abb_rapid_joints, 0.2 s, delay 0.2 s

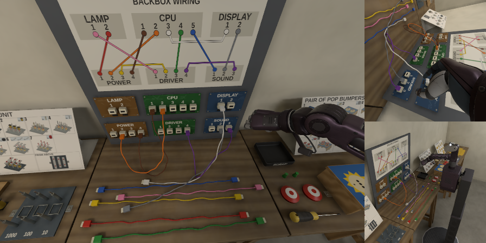R joints 55 85 -55 119 88 -39 -57, 483 -291 1154, 63 -19 -75, 27 96 -2, 17, tips 13 18 104, 13 60 105, 5 36 62, -9 34 56, -18 32 50. Torso joints 800. Base. Head -4 43. Camera 133 -10 1526, 73 -6 -68, -8 -100 0
MoveAbsJ [55.0,85.1,-55.4,118.7,87.8,-38.9,-56.7], vmax, fine, tool0;
g_MoveTo 17.5;
Set_thumb [13.2,18.2,104.5];
Set_index [12.6,60.4,105.3];
Set_middle [5.3,36.2,62.2];
Set_ring [-8.5,33.6,55.7];
Set_little [-18.0,32.5,49.8];
Set_torso [799.7];
Set_base [0.0,0.0,0.0];
Set_head [-4.5,43.1];

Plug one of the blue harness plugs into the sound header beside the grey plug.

MoveAbsJ [53.8,87.4,-55.8,118.9,88.3,-35.6,-55.7], vmax, fine, tool0;
g_MoveTo 17.6;
Set_thumb [12.9,18.0,104.4];
Set_index [12.2,60.4,105.3];
Set_middle [5.3,36.4,62.4];
Set_ring [-8.6,33.5,55.7];
Set_little [-17.7,32.5,49.8];
Set_base [-0.1,0.0,0.0];
